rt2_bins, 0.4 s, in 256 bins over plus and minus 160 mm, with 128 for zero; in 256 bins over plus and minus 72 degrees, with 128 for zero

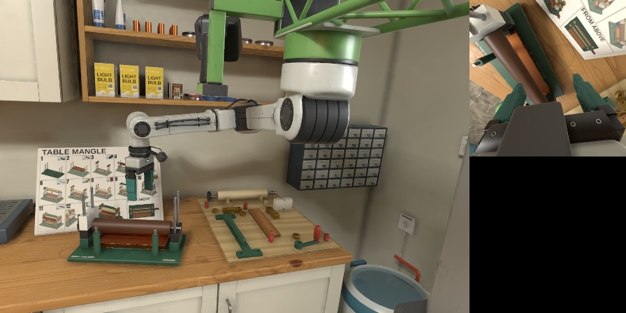R 754 361 1065, 0 0 -100, 88 -47 1, 90. Base. Camera -210 300 1423, 94 -25 -23, -24 -97 6

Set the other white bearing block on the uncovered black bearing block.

0 148 53 126 128 128 111 10 128 128 128
